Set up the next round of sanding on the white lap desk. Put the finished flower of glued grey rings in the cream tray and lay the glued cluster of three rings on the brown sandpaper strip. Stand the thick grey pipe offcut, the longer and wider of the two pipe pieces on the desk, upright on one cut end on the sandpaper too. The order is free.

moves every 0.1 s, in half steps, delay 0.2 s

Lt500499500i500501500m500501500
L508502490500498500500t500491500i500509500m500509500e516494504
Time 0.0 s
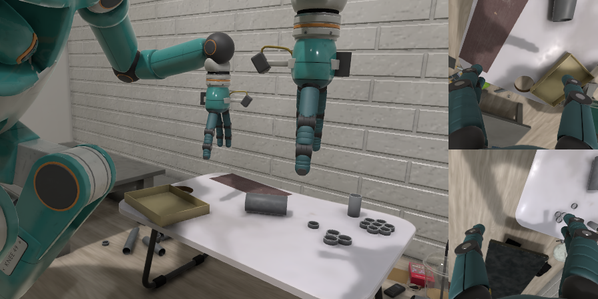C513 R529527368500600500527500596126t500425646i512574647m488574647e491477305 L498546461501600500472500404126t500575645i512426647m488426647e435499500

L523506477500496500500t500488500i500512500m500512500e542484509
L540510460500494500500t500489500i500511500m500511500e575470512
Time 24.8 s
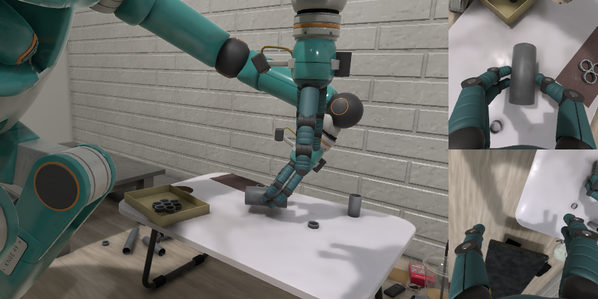C513 R529527368500600500527500596126t500425646i512574647m488574647e491477305 L530564431444582510519500598036t500527645i512474646m488473646e505493467

hold
hold
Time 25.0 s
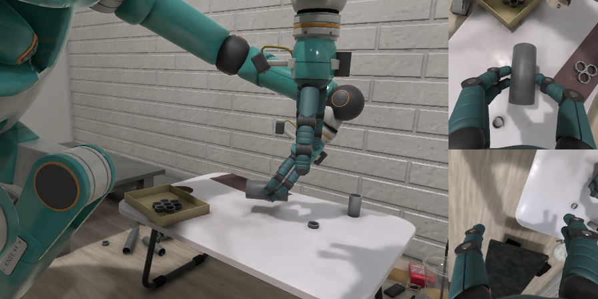C513 R529527368500600500527500596126t500425646i512574647m488574647e491477305 L530562431444582510519500598036t500527645i512474646m488473646e505491468

L495486513500498489500
L492472525500496478500
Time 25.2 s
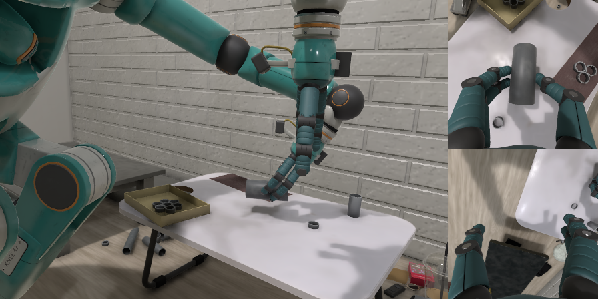C513 R529527368500600500527500596126t500425646i512574647m488574647e491477305 L530562431444582510519500598036t500527645i512474646m488473646e505491469

L487468536500494470500
L486472540499492465500e460428574
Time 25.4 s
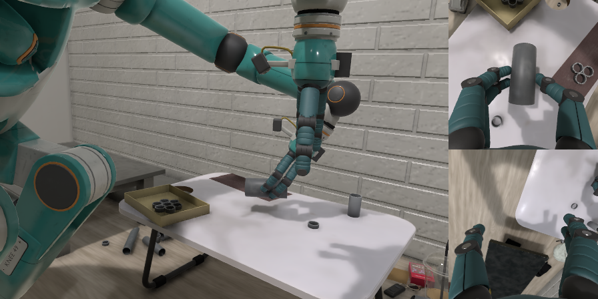C513 R529527368500600500527500596126t500425646i512574647m488574647e491477305 L529559434451586510518499598036t500527645i512474646m488473646e503487475

L484476543499492465500
L483480545499492465500
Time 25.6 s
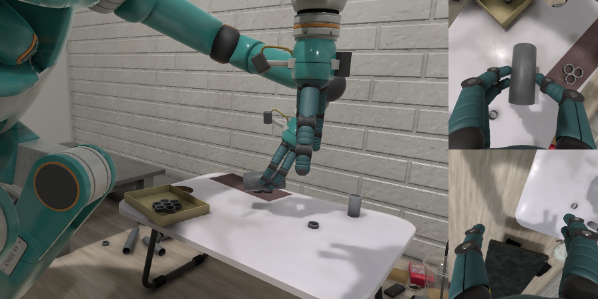C513 R529527368500600500527500596126t500425646i512574647m488574647e491477304 L528556438462592509515497599036t500527645i512474646m488473646e498480483

L483486547499492465500
L482488549500492463500
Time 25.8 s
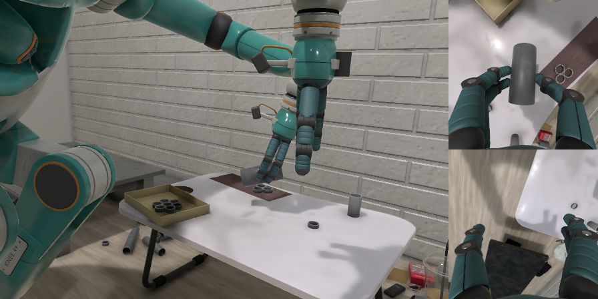C513 R529527368500600500527500596126t500425646i512574647m488574647e491477305 L527554442471595508512495599036t500527645i512474646m488473646e496476486

L482492549500494463500
L482494549500494463500
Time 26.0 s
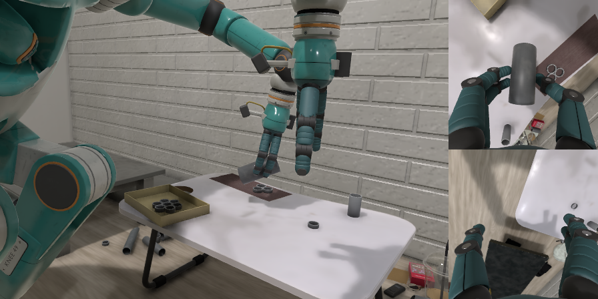C513 R529527368500600500527500596126t500425646i512574647m488574647e491477305 L525553447484598507508494599036t500527645i512474646m488473646e491466492

L484496548499492465500
L484496548498492464500
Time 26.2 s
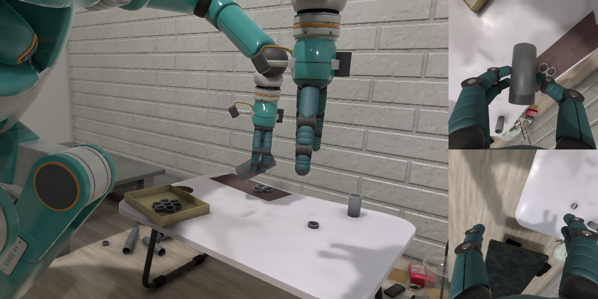C513 R529527368500600500527500596126t500425646i512574647m488574647e491477305 L523552453501600508504492600036t500527645i512474646m488473646e485449495

L483496547498494464500
L482496544499494467500
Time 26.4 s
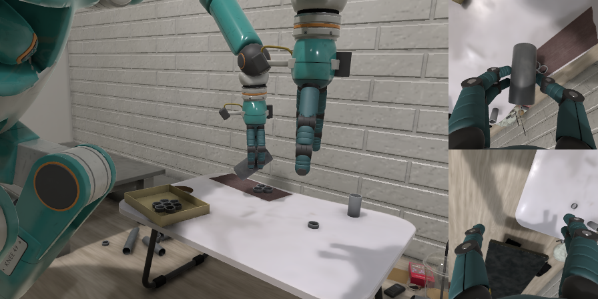C513 R529527368500600500527500596126t500425646i512574647m488574647e491477305 L522552457511599508501492600036t500527645i512474646m488473646e484443495

L483498541500494468500
L485500541500494468500
